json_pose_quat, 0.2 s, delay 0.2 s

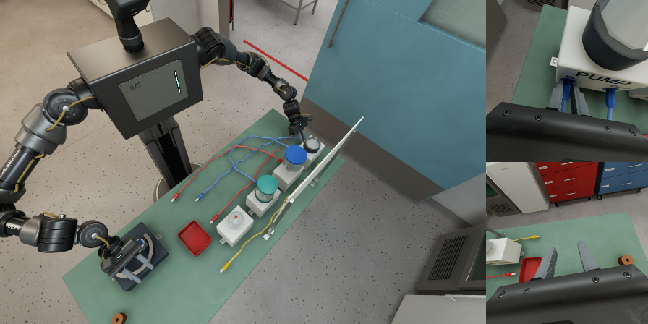R 547 -363 239, 72 17 -67, 23 -97 0, 40. L 447 601 48, 63 7 -77, 10 -99 0, 16. Base. Camera 767 -182 1077, -35 36 -87, 64 77 6
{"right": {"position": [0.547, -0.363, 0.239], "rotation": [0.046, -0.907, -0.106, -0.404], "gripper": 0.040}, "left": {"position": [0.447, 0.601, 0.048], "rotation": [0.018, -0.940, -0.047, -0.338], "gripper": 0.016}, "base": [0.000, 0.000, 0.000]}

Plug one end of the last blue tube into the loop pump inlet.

{"right": {"position": [0.546, -0.362, 0.239]}, "left": {"position": [0.447, 0.602, 0.049], "rotation": [0.018, -0.938, -0.046, -0.342], "gripper": 0.032}, "base": [0.000, 0.000, 0.002]}
